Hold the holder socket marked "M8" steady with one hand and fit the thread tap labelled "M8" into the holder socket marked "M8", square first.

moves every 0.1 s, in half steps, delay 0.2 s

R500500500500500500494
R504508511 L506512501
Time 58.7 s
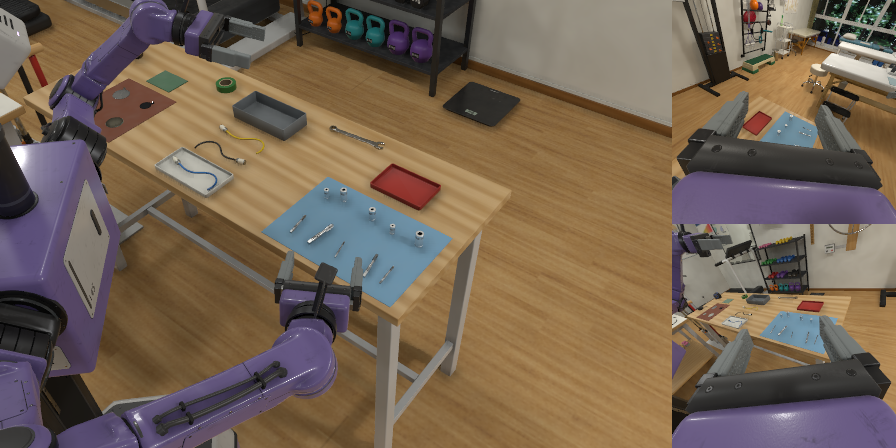C544 R488676414510521597599505488094e413647316 L455650534596521481479504402094e341693561

R509518528497502501493 L518528499501498503494
R517536554493504501500 L533558500501498507500
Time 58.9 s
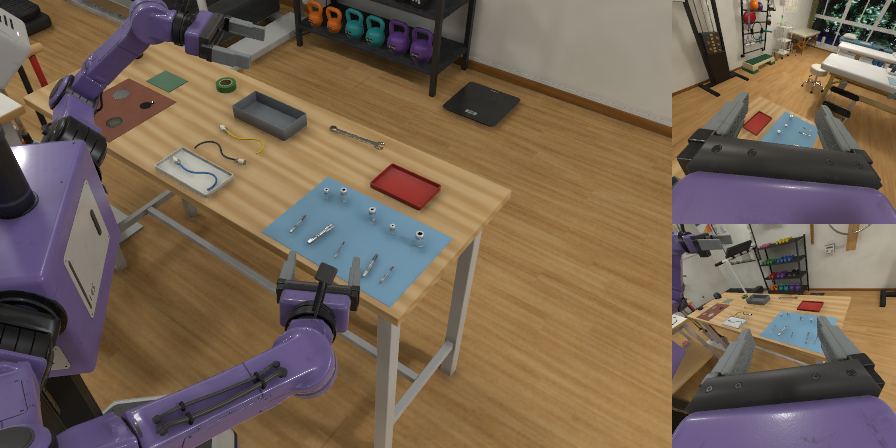C544 R488676414510521597599505488088e413647316 L455650534596521481479504402094e341693561

R527552580488506503494 L551584499499496511494
R534568599485508504500 L564608500500496513500
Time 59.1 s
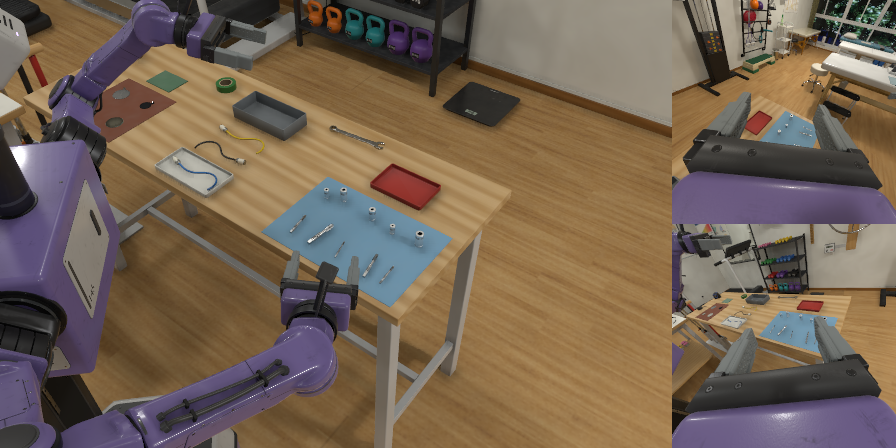C544 R488678416511521597599505488081e414647317 L456652534596521481480504402088e341694561

R536574609483510503494 L568620500500496513493
R537580611483510503500 L571624499500496513500
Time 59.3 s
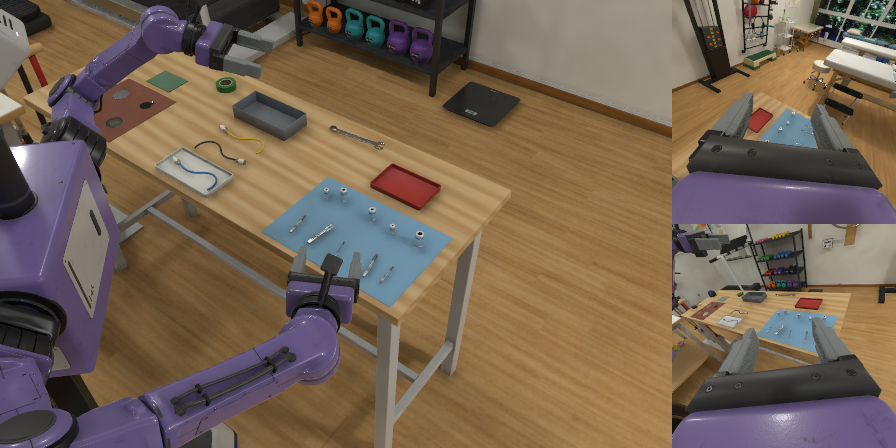C544 R491683424512526596599506486075e420645323 L462661534595525482481503402082e341693562

R536582613481510502493 L569624498501494516494
R537582611480512504500 L569626498501494516500
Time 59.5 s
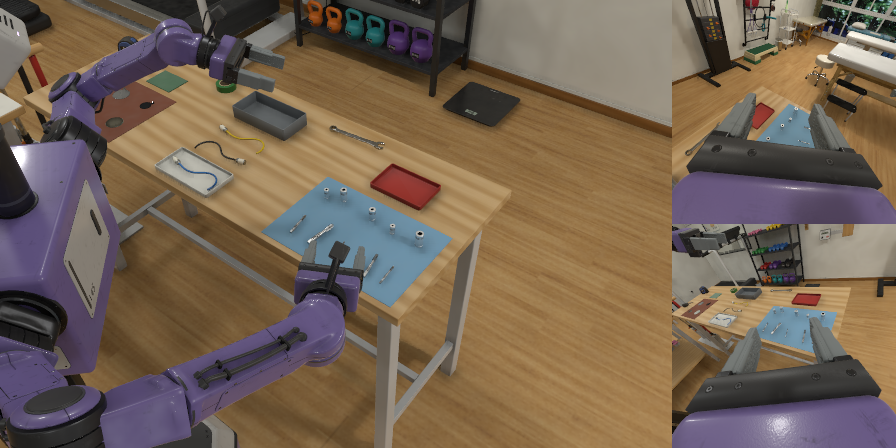C544 R494689433514530594598506483069e426644329 L467670534594528483482503402075e342692562

R536584613480512504494 L569628498501494518493
R537586611480512506500 L568628500501494518500
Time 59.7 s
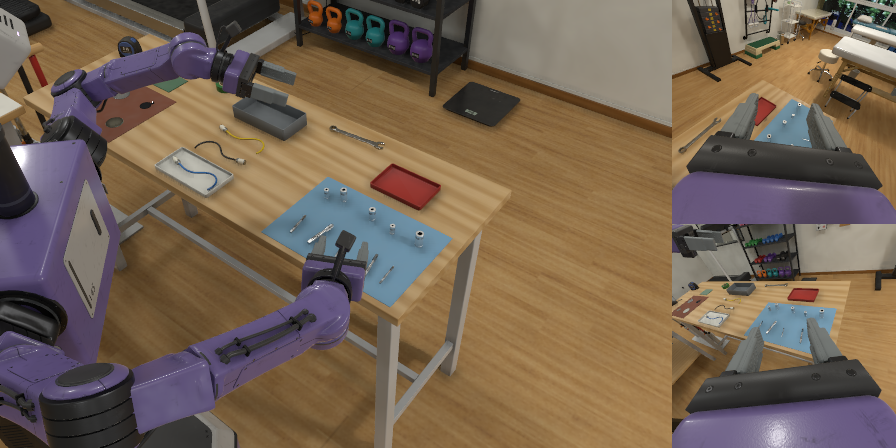C544 R496694439516533593598506481062e429644333 L471677534594531484483502402069e343691563

R535588611478512505496 L568628500502494519494
R537590607476514504500 L566628499502492521500
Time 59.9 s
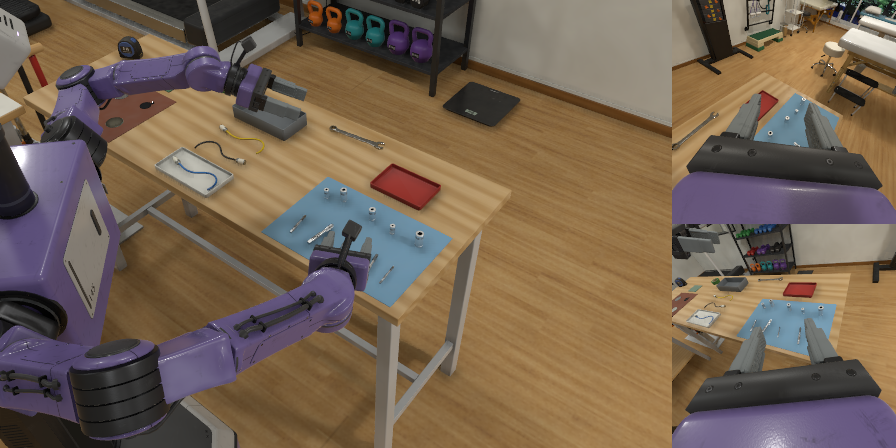C544 R500702450518540590597506477056e437645345 L478689534592537486484502401062e349687565

R536592604474516504500 L564630500502492521493
R535596602472516505500 L562632500503490523500
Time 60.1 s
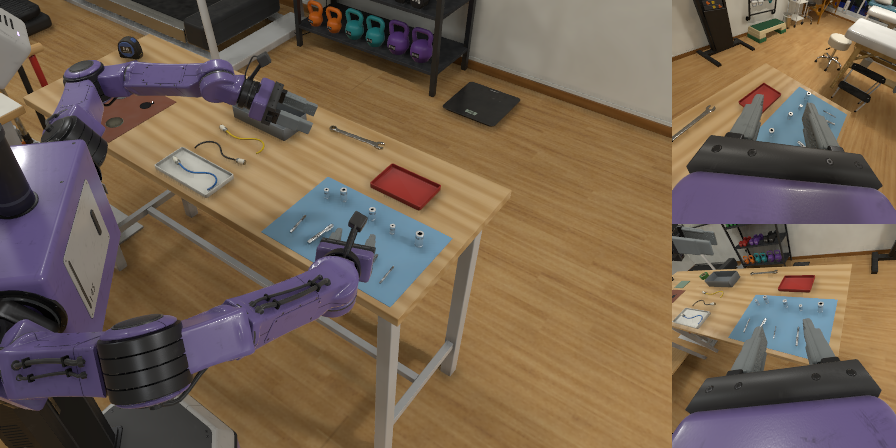C544 R502709458520546587596506474052e441646355 L483699534590541488486501401056e354684566

R533600596469518506500 L561632501502490525495
R532606589466520507500 L556632502502490529500
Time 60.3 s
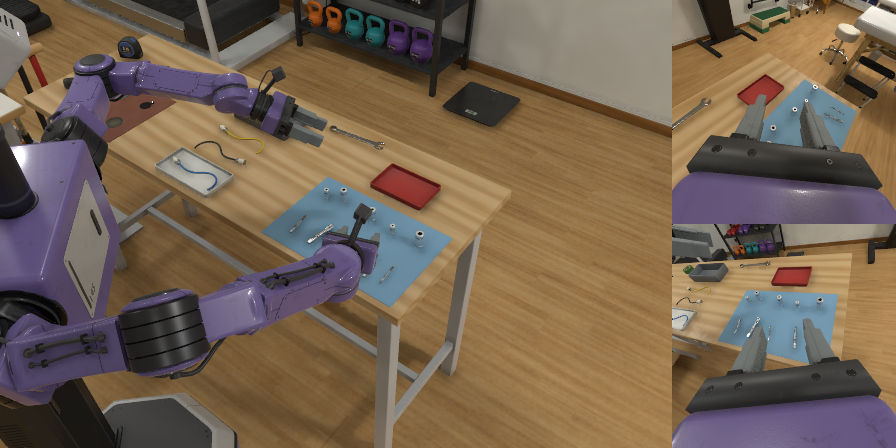C544 R504714464522550584596506471052e442646360 L487706534589545489487501401049e357683567

R530608579464522508500 L551632504503488532500
R525600562464522508500 L540616503501490531500
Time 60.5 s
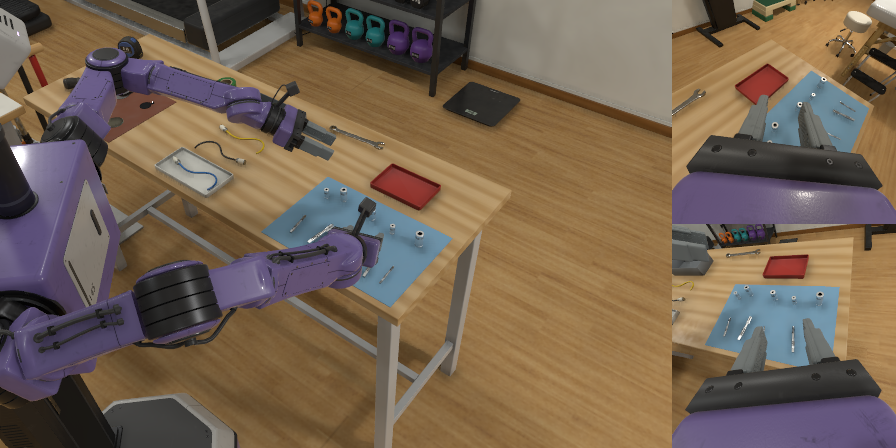C544 R507722471524557578594505467052e444647372 L492716534586551492490500401044e364680567

R516584542467518505500 L528596502502490525500e579484486
R509558524475514502500e474528591 L517568501501494518500e554496492
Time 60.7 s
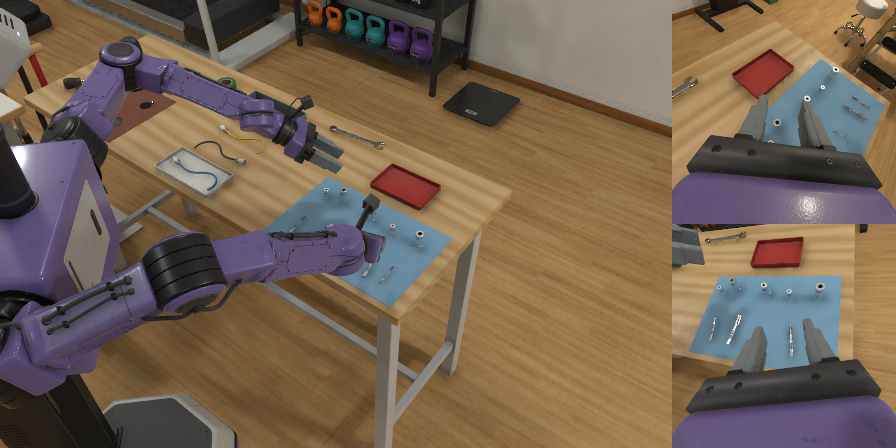C544 R509731477527565571592504461052e443649386 L496726535581558494493500400044e372676567

R503536512e488522551 L507542499502496510500
R503518503e495512520
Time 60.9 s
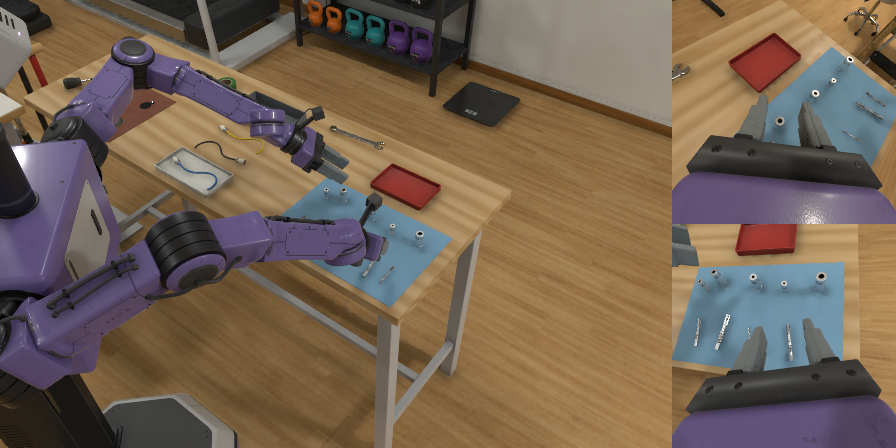C544 R510737481529571564590502457052e441652398 L498734535577563496495500400044e379675566

Re499506506 L501510498
hold
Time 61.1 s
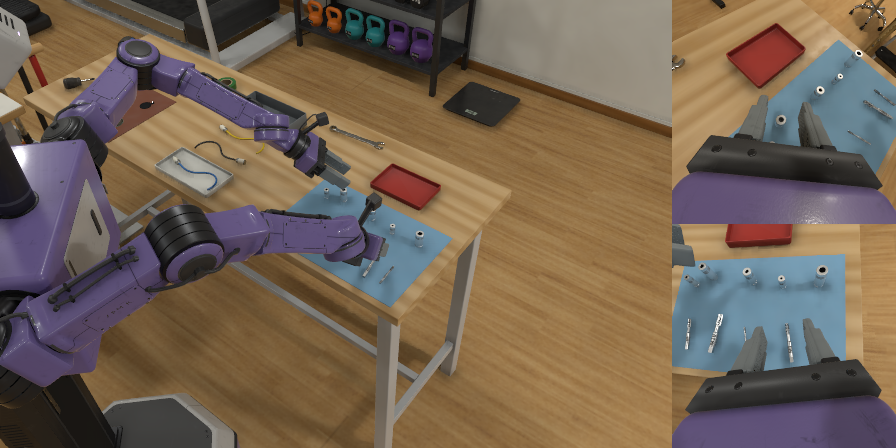C544 R510740482530574560589500455052e439654403 L498737535575566497496500400044e382675565

hold
R500500500
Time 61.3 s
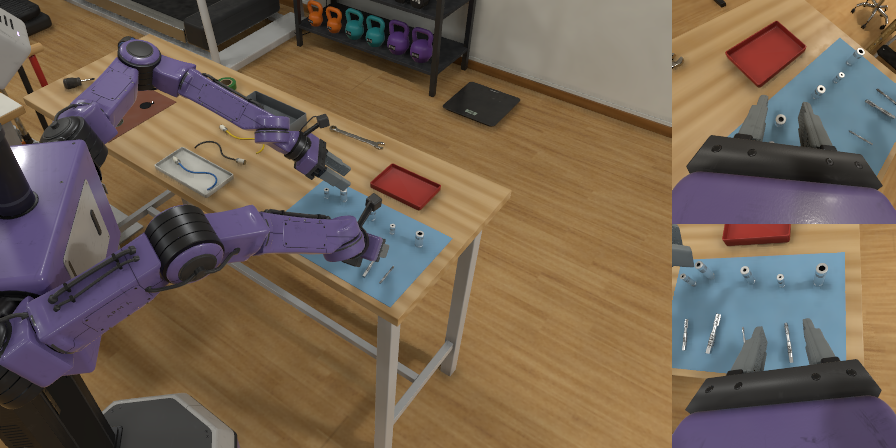C544 R511741482531574560589500454052e439655404 L499738535575566497496500400044e383675565

hold
hold
R503512508500500500487 L496516500500500500495
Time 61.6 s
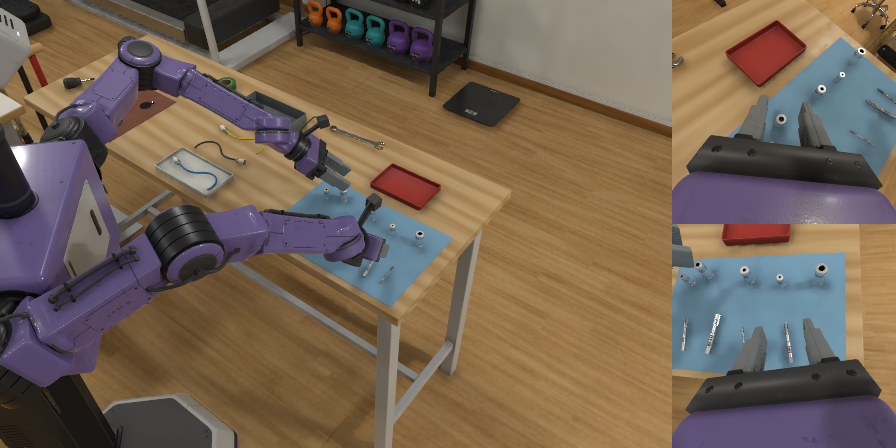C544 R511741482531574559589500454052e439655404 L499738535575566497496500400044e383675565

R507526514500500500474 L489532499499500502487
R512540523e509552513 L487550499
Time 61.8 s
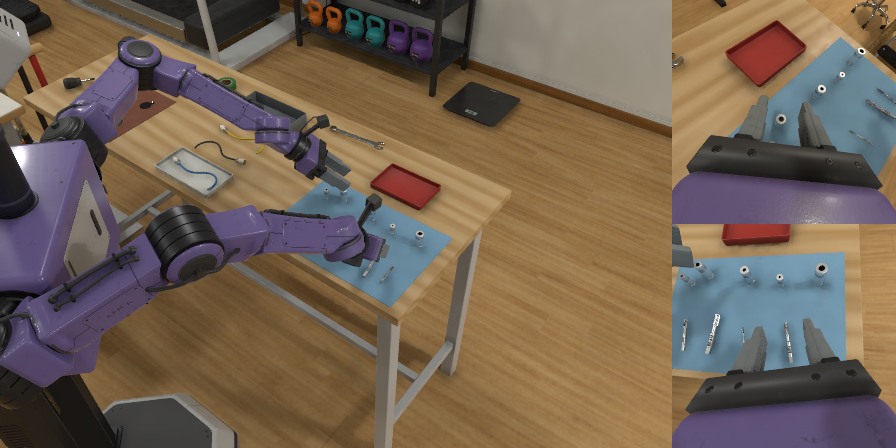C544 R511741482531574559589500454052e439655404 L499738535575566497496500400042e383675565

R514548526e511564514 L489556499
R513546526e510564511 L494550499
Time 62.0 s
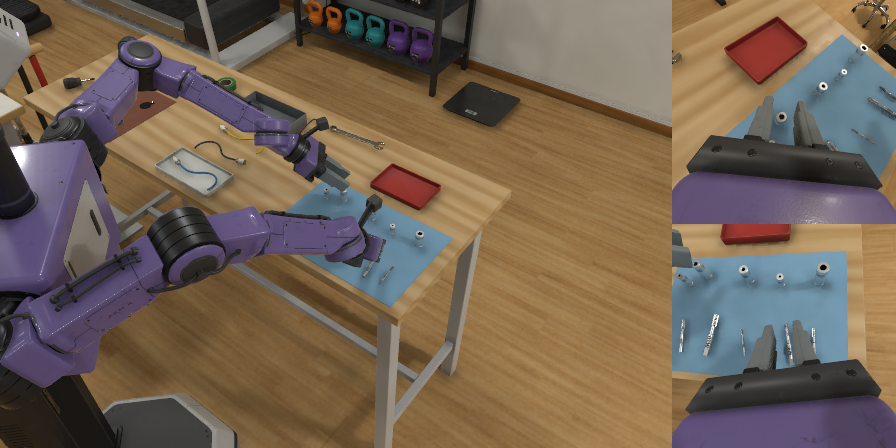C544 R511743483531574559589500454026e439656405 L498741535575566497496500400031e383675565

R511542520e507558514 L496538498
R509530515e506546507 L498522499
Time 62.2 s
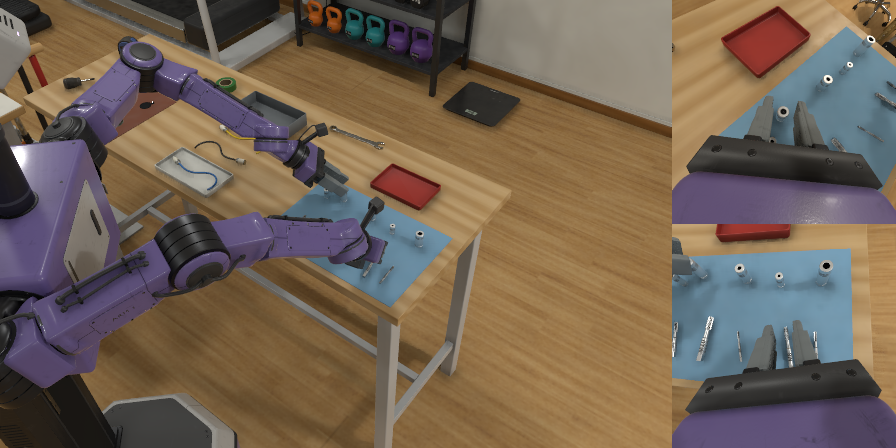C544 R512747485531574559589500454026e440661406 L497745535575566497496500400031e384676565

R506522511500502500500
hold
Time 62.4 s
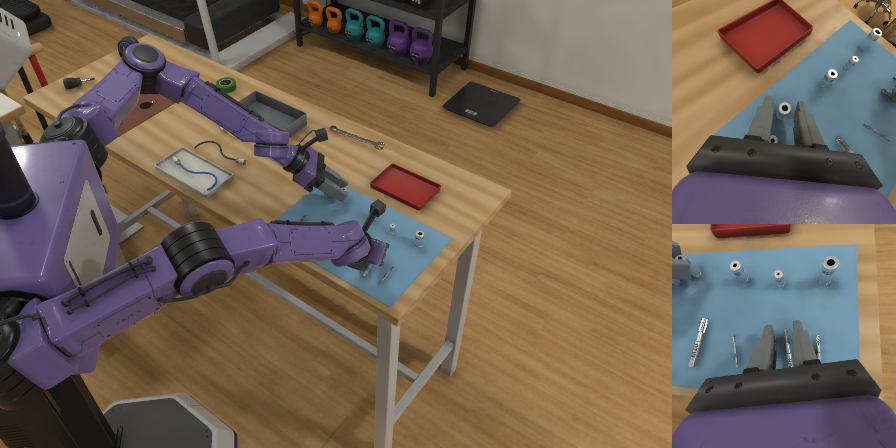C544 R513750487530574559589500454026e441668407 L497749535575566497496500400031e385677565

hold
hold
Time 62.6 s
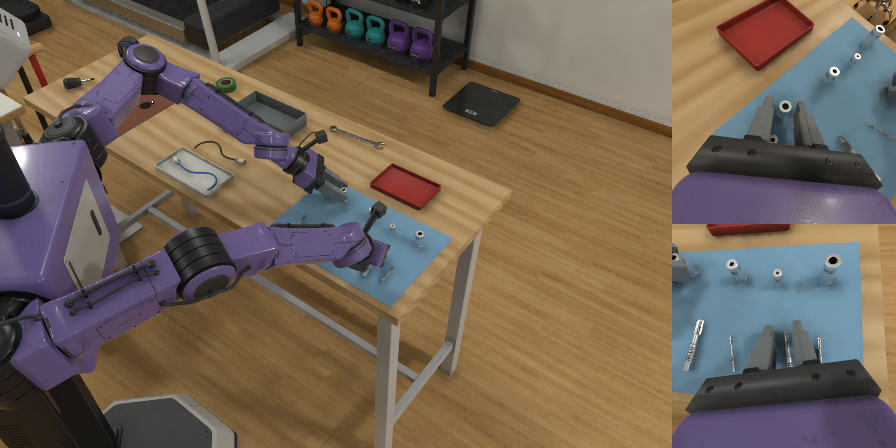C544 R514752488531574559589500454026e441669407 L497749535575566497496500400031e385677565

R500500500500500500474 L500500500500498500469
hold
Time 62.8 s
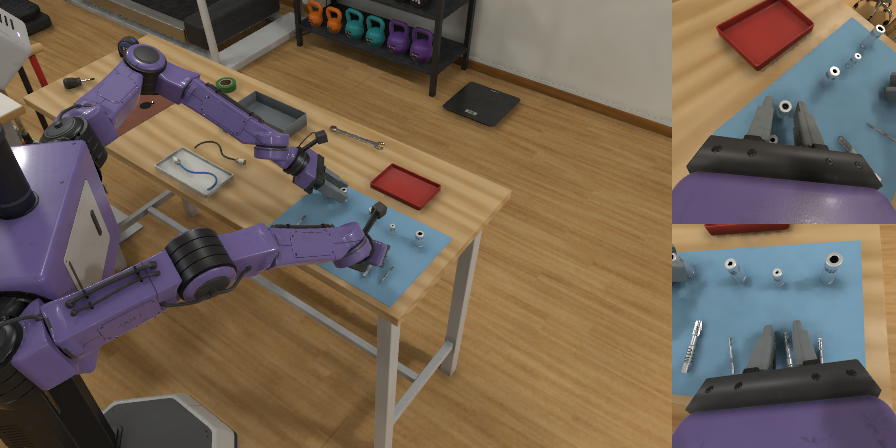C544 R514752488531575559589500454026e441670408 L497749535575566497496500400031e385677565

hold
hold
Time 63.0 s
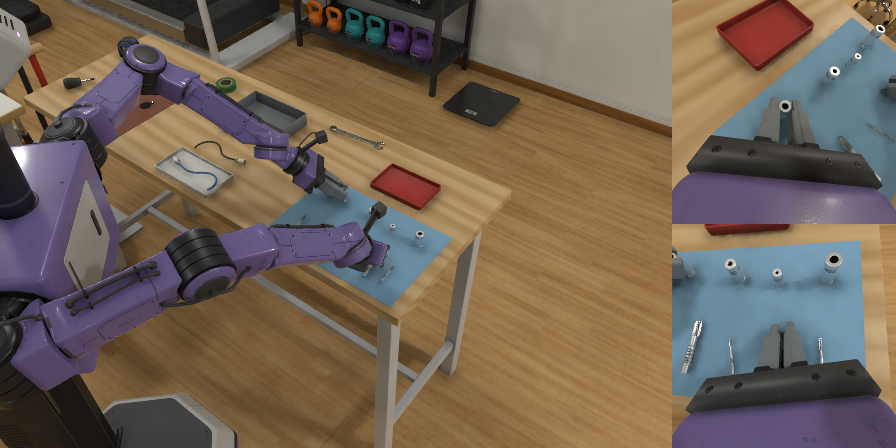C544 R514752488531575559589500454007e441670408 L497749535575566497497500400016e385677565

hold
hold
R500480500503500499500 L498492499
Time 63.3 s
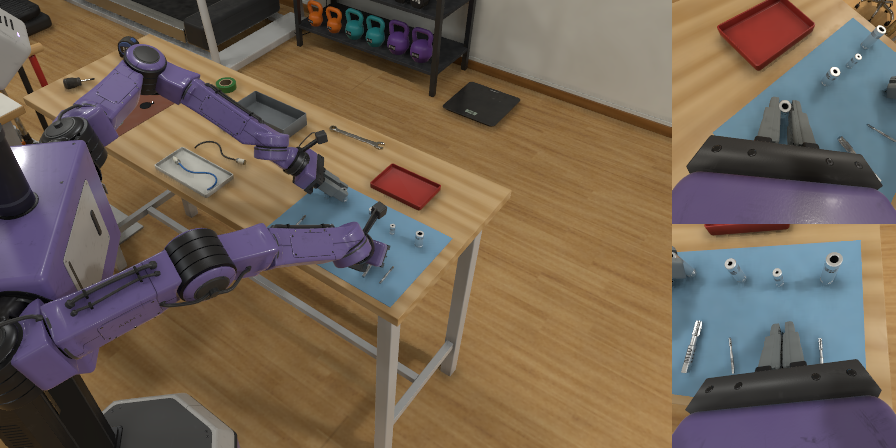C544 R514752488531575559589500454007e441670408 L497749535575566498497500400016e385677565

R500458500508498497500 L499482497500502500500
R498434499520496494500 L498468495500504500500
R492418498533492491500 L496454489500508500500
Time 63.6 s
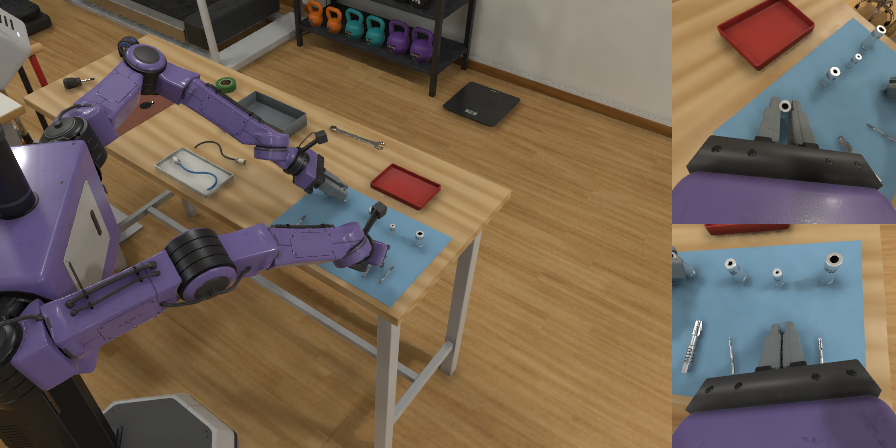C544 R514752488531574559589500454007e441670408 L497749535575566498497500400016e385677565

R485408500543490489500 L492448483500514500500
R481402502547488488500 L491444476498522499500
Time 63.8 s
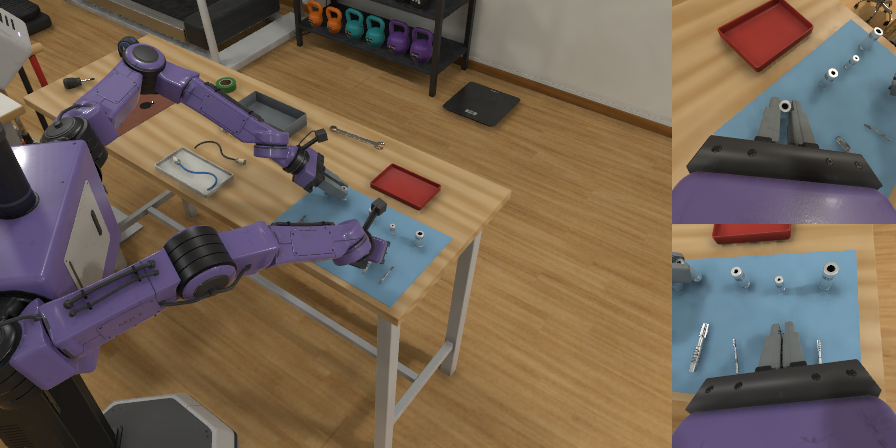C544 R514748488531572562589501454007e442667405 L497747535575566497496500400016e384677565

R478398505548488487500 L487446470499528497500
R474398508551488486500 L485446465499532497500
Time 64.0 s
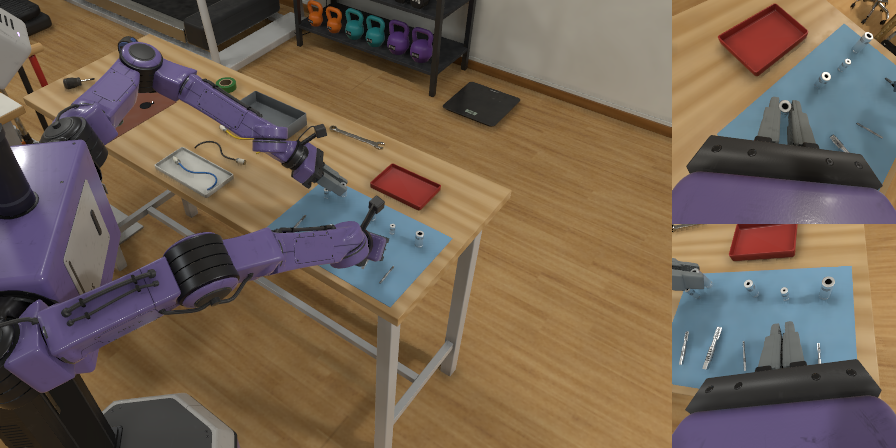C544 R512740488532563571590503457007e446664393 L496742533574567494492500400016e381676565

R470398508551490486500 L482450459500534500500
R468400507551490484500 L480454453500534500500
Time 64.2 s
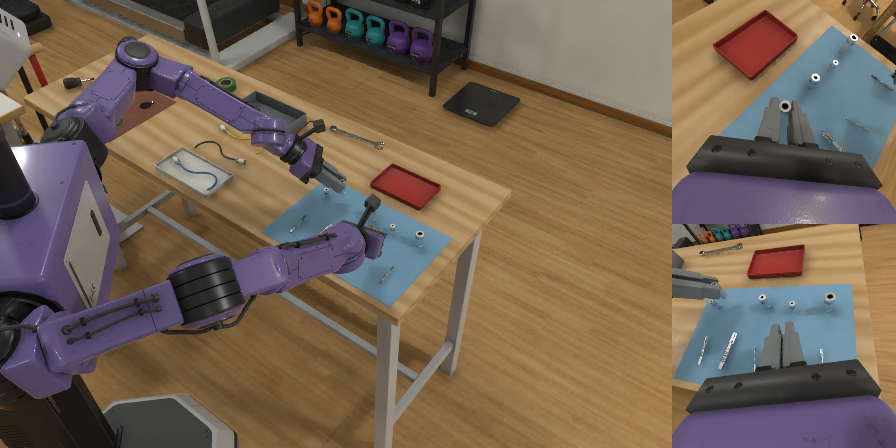C544 R511734488531555577591505459007e448664388 L495739532574566490487500401016e380675566

R467404505551490484500 L478456448500534500500
R464408506551490484500 L477460445500534500500
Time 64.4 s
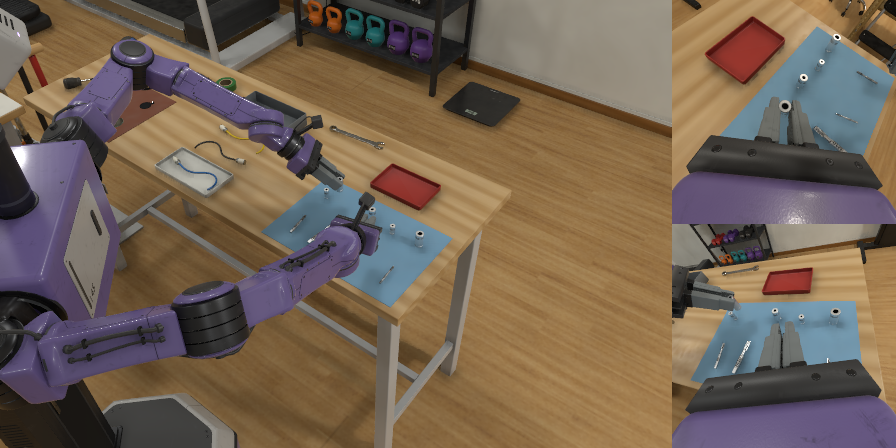C544 R508727489530544585593507463007e450669378 L494735529573566484479500402016e378675566

R463412505551490486500 L476460443500534500500
R462416507551490486500 L474464442500534500500
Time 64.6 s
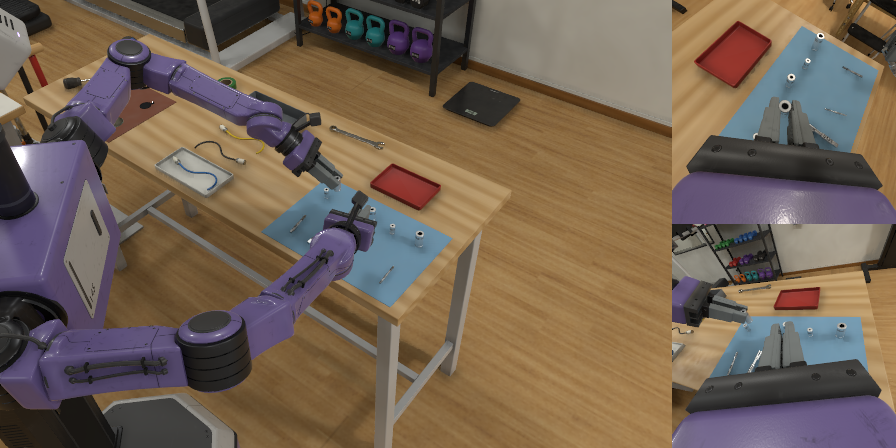C544 R505718490529528591594508467007e451680368 L492731524571566476468500405016e376675566

R459422508551490486500 L474464442498534499500
R457428507551490486500 L474466442498534499500
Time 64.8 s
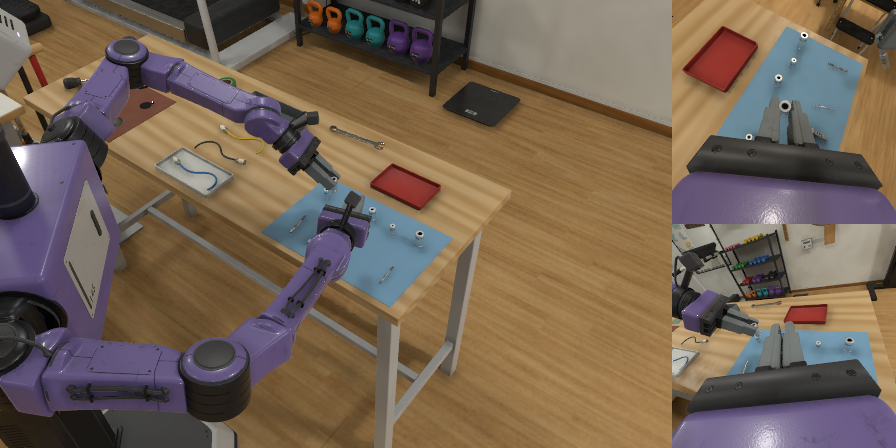C544 R502711491527515595595509471007e450689364 L490728520569566470460500409016e376674566

R456434509551490486500 L474468442498534499500
R456438511551490486500e454620529 L476468443500534500500
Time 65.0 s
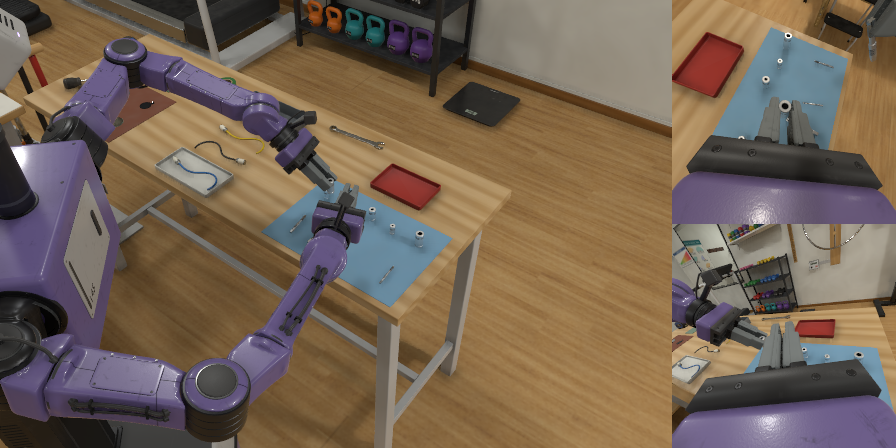C544 R499706492525505597596509474007e449694364 L489726516566566465454500411016e376674566

R456444511551490486500e450612543 L475468445500534500500
R456450509552490487500e447602553 L477468450500534500500
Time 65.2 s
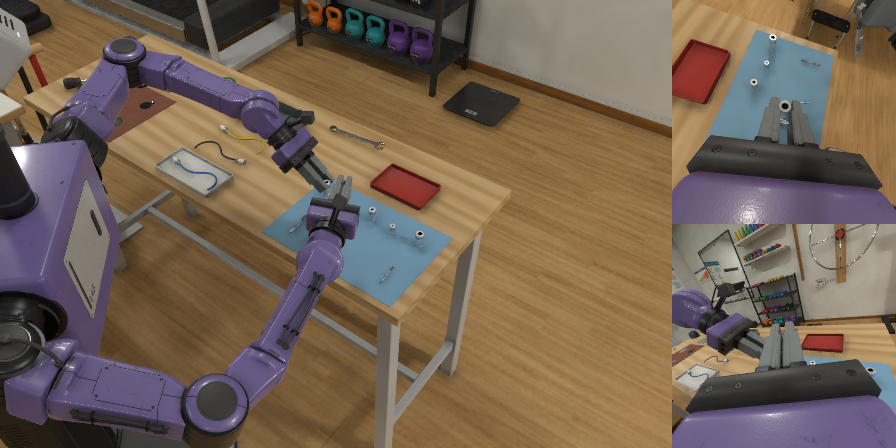C544 R496701492523492597597509478007e446702364 L487724512563566459446500416016e376674566

R456456509552490487500e448588562 L478468452500534500500
R456462511552490487500 L480468458500534500500
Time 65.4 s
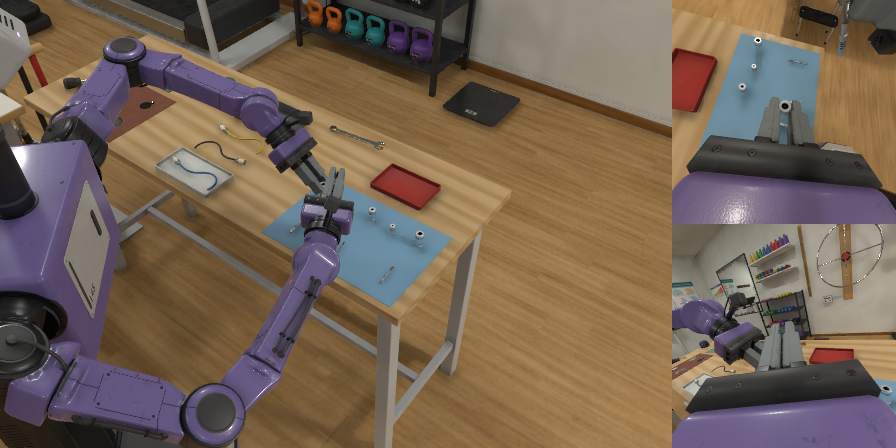C544 R493696493520479596598507482007e443711366 L485721508559566454439500421016e376673566

R457470511551490486500 L484468464500534500500
R460478510550490488500 L485466469500532500500
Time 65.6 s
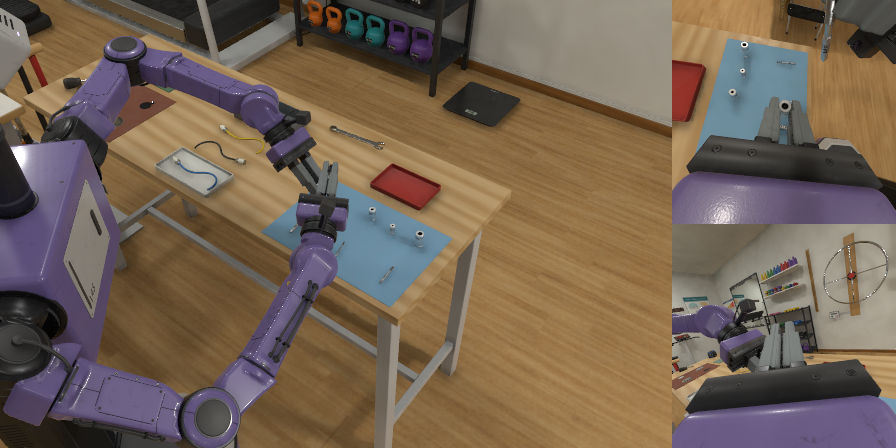C544 R489692494516465592599506485007e439718370 L483719504555566449432500427016e377673566

R463486509545492488500 L489466475498524499500
R468490507537492491500 L492468483
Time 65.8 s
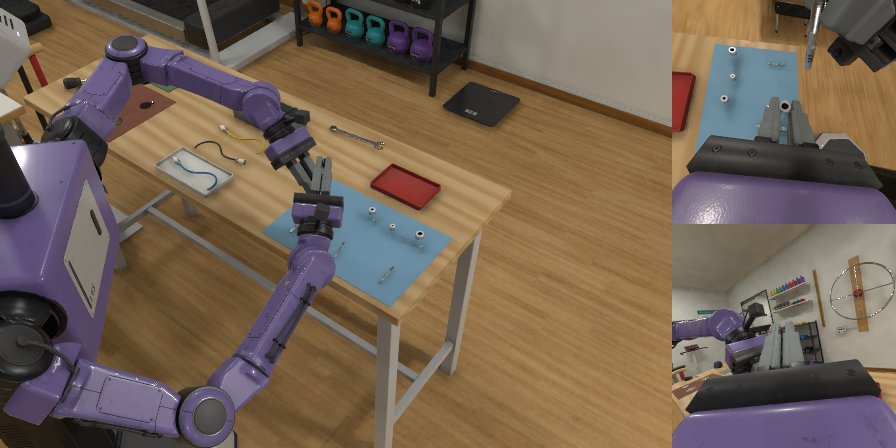C544 R485689495511450586599504489007e434724378 L482716500549566443424500435016e379671566

R475494506525496494500 L494474489499508502500
R482496505 L496482494
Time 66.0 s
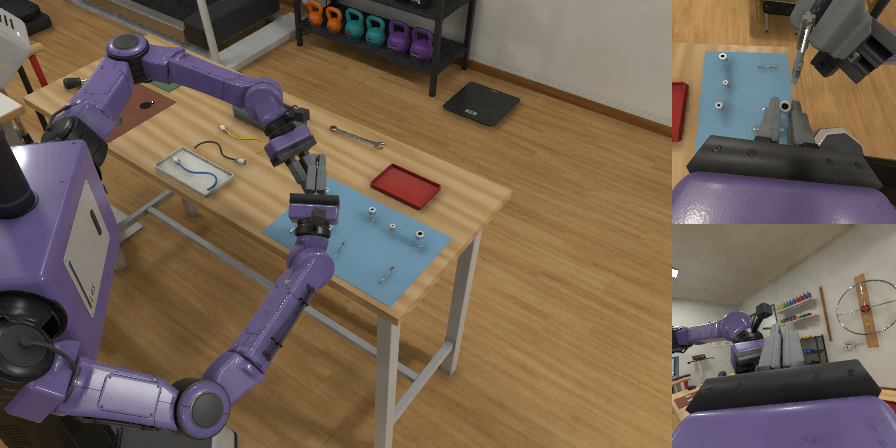C544 R483688496507440579600502492007e431727384 L481713499545566440420500440016e379671565

hold
L501494498500500500500
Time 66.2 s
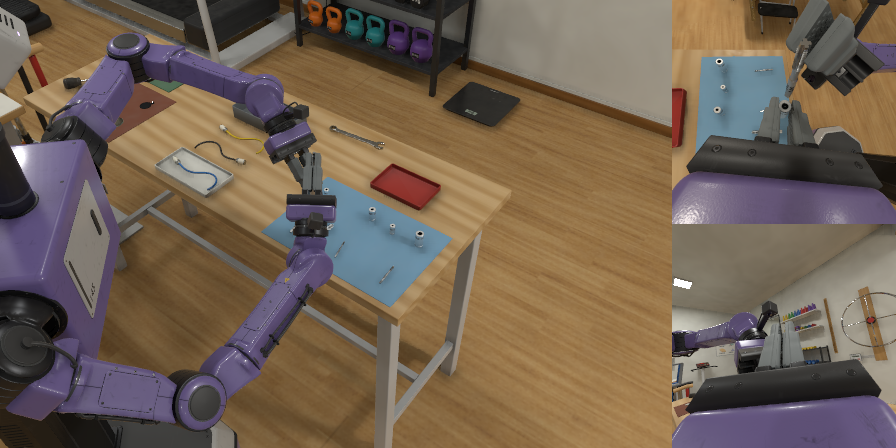C544 R481687496505434575600501493007e430727386 L480711498544566439419500442016e380670565

hold
hold
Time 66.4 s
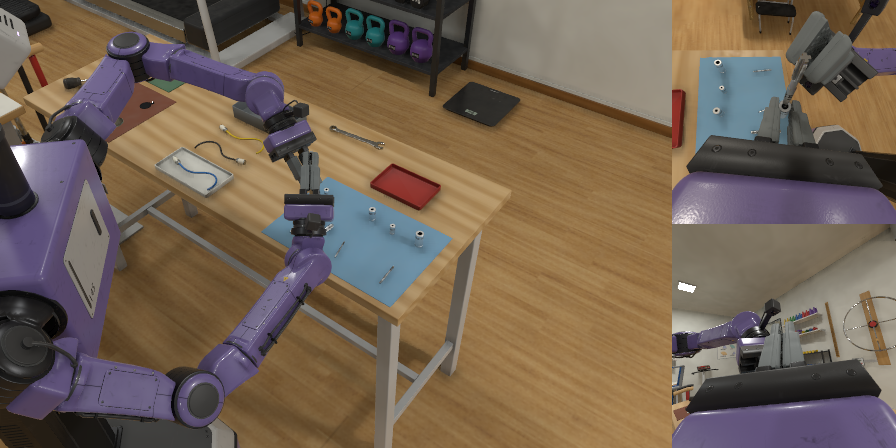C544 R480687496505433574600501493007e430728386 L480711498543566439419499442016e380670565

hold
R497502501501510498500
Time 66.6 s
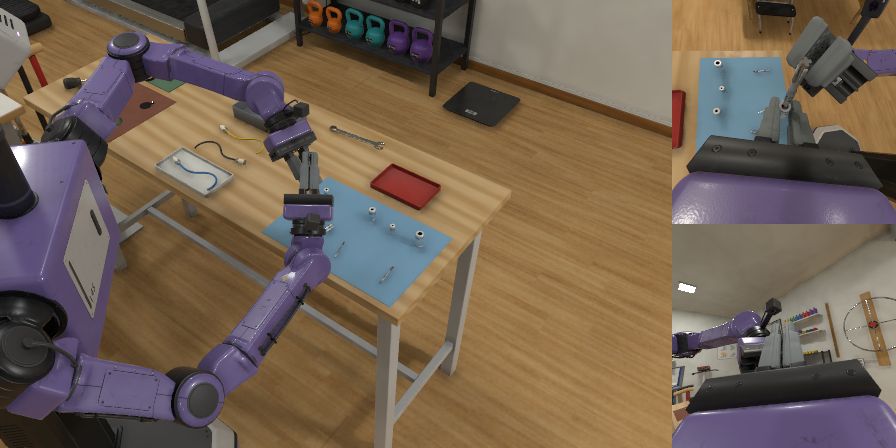C544 R480687496505433574600501494007e430728386 L480711498543566439419499442016e380670565

R496504500501518498500
R496510500
